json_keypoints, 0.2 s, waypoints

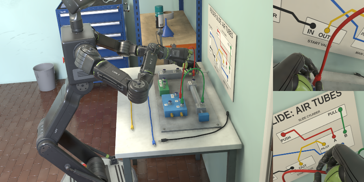R 573 -147 1098, 63 61 -49, 74 -67 11, 0, tips 18 36 107, 19 52 108, 7 45 63, -11 43 56, -22 42 51. L 644 -49 922, 2 -84 -54, -100 -2 -1, 0, tips 18 -36 105, 19 -57 108, 7 -45 63, -10 -43 56, -22 -42 51. Base. Camera 4 -1824 1802, 15 88 -46, 98 -20 -8
{"right": {"points": [497.7, -220.4, 1156.7, 565.4, -140.6, 1097.2, 580.2, -154.0, 1099.4], "thumb": [17.9, 35.8, 106.6], "index": [19.0, 52.0, 108.0], "middle": [6.9, 45.0, 62.6], "ring": [-10.5, 42.5, 55.9], "little": [-22.0, 41.6, 50.8]}, "left": {"points": [641.1, 51.9, 986.4, 633.6, -49.5, 921.8, 653.9, -49.0, 921.9], "thumb": [17.6, -35.7, 105.3], "index": [18.6, -57.0, 108.0], "middle": [6.5, -45.1, 62.9], "ring": [-9.8, -42.7, 56.2], "little": [-22.0, -42.0, 50.7]}, "base": [0.0, 0.0, 0.000]}

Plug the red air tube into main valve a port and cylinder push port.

{"right": {"points": [497.7, -220.2, 1156.7, 565.4, -140.4, 1097.2, 580.2, -153.8, 1099.4], "thumb": [18.7, 48.2, 100.1], "index": [21.9, 40.3, 100.5], "ring": [-10.8, 42.5, 55.8], "little": [-21.4, 41.2, 51.2]}, "left": {"points": [641.4, 51.9, 984.9, 634.1, -49.4, 920.2, 654.1, -48.9, 920.3], "thumb": [20.3, -51.8, 97.2], "index": [22.3, -39.4, 96.1], "middle": [6.5, -45.1, 63.5], "ring": [-9.8, -42.8, 56.0], "little": [-21.7, -42.2, 50.4]}, "base": [0.1, 0.0, 0.000]}
